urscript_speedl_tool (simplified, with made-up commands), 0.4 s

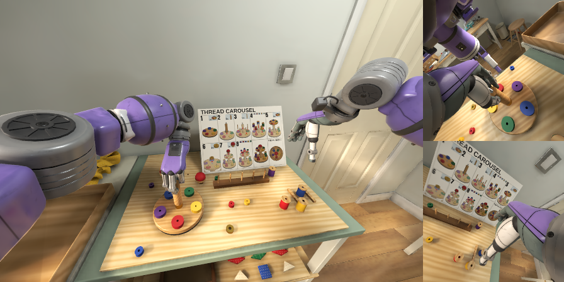R 279 228 378, 0 100 0, 2 0 100, 96, tips 15 -12 123, 21 106 124, 4 106 125, -13 107 122. L -114 327 318, 0 100 0, 3 0 100, 19, tips 14 -28 124, 24 -61 125, 6 -63 125, -10 -43 56. Base. Head -8 29. Camera 458, 0 48 88, 100 0 0

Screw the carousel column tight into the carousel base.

right: speedl(in_tool([0.000, 0.000, 0.000, 0.00, 0.00, 0.00]), a=5)
right: rq_move(0)
right: set_thumb([0.000, 0.000, 0.000])
right: set_index([0.000, 0.000, 0.000])
right: set_middle([0.000, 0.000, 0.000])
right: set_ring([0.000, 0.000, 0.000])
left: speedl(in_tool([0.000, -0.001, -0.001, 0.00, 0.00, -0.04]), a=5)
left: rq_move(201)
left: set_thumb([-0.001, 0.047, 0.013])
left: set_index([0.004, -0.026, 0.008])
left: set_middle([0.002, -0.029, 0.011])
left: set_ring([0.000, 0.000, 0.000])
set_base([0.000, 0.000, 0.000])
set_head([0.00, 0.00])
